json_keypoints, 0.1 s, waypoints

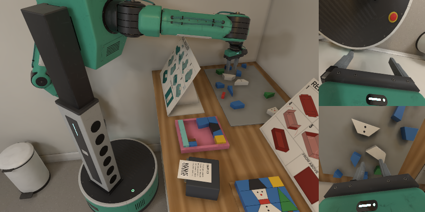R 617 -518 929, -2 1 -100, -85 53 2, 42. L 85 241 467, -1 0 -100, -64 77 0, 110. Base. Camera -564 -813 1593, 63 45 -63, 55 -83 -5
{"right": {"points": [618.9, -518.7, 1049.1, 643.3, -534.6, 928.6, 590.3, -501.6, 929.7]}, "left": {"points": [86.0, 241.6, 587.2, 43.0, 291.0, 467.5, 126.7, 191.5, 466.9]}, "base": [0.0, 0.0, 0.000]}

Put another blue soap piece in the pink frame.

{"right": {"points": [681.4, -489.6, 1048.7, 704.3, -509.9, 928.5, 656.3, -469.9, 928.8]}, "left": {"points": [86.2, 241.1, 587.7, 43.2, 290.4, 467.9, 127.0, 191.0, 467.4]}, "base": [0.1, 0.0, 0.000]}
